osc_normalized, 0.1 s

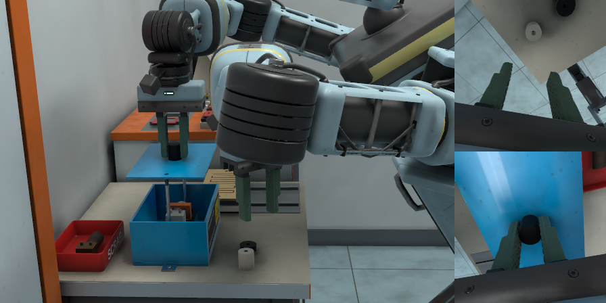R 499 37 977, 1 -1 -100, 100 -1 1, 23. L 346 164 915, 0 0 -100, -76 -65 0, 44. Base. Camera 291 1144 1290, 10 -96 -27, -100 -9 -4

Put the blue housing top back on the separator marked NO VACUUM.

[-0.001, 0.002, -0.006, 0.000, 0.000, 0.000, 1.00, -0.002, -0.002, 0.003, 0.000, 0.000, 0.022, 0.20, 0.000, 0.000, 0.000]
